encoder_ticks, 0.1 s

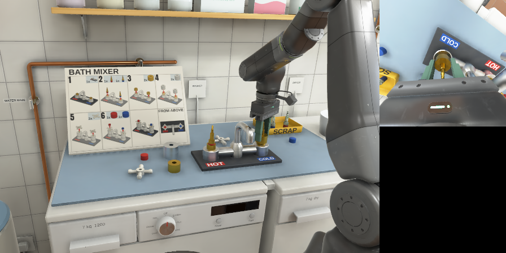R joints 34 33 87 0 61 -28, 421 -322 85, 0 0 -100, 10 99 0, 39. Torso joints 410. Base. Camera 71 589 471, 54 -76 -36, -81 -59 3
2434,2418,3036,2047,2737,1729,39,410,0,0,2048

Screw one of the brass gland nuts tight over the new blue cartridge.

2435,2419,3035,2048,2739,2036,0,410,0,0,2048
